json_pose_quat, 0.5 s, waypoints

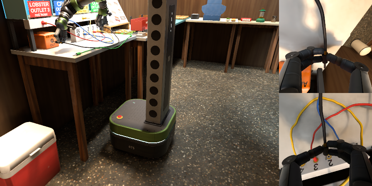R 406 -76 901, 21 12 -97, 11 98 14, 8, tips 0 -13 128, 12 11 131, -12 13 131. L 419 375 854, 16 25 -95, -32 93 19, 5, tips 0 10 125, 12 -11 131, -12 -13 131. Base. Camera -531 1355 1108, 35 -84 -42, -92 -39 1
{"right": {"position": [0.406, -0.076, 0.901], "rotation": [0.102, 0.063, 0.991, 0.065], "gripper": 0.008, "thumb": [0.000, -0.013, 0.128], "index": [0.012, 0.011, 0.131], "middle": [-0.012, 0.013, 0.131]}, "left": {"position": [0.419, 0.375, 0.854], "rotation": [0.097, -0.151, 0.977, 0.115], "gripper": 0.005, "thumb": [0.000, 0.010, 0.125], "index": [0.012, -0.011, 0.131], "middle": [-0.012, -0.013, 0.131]}, "base": [0.000, 0.000, 0.000]}

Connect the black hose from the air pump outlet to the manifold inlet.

{"right": {"position": [0.449, -0.012, 0.858], "rotation": [0.096, -0.046, 0.991, 0.079], "gripper": 0.000, "thumb": [0.000, -0.004, 0.123], "index": [0.012, 0.003, 0.126], "middle": [-0.012, 0.004, 0.126]}, "left": {"position": [0.449, 0.365, 0.848], "rotation": [0.089, 0.038, 0.987, 0.131], "gripper": 0.000, "thumb": [0.000, -0.008, 0.111], "index": [0.012, 0.008, 0.118], "middle": [-0.012, 0.008, 0.117]}}
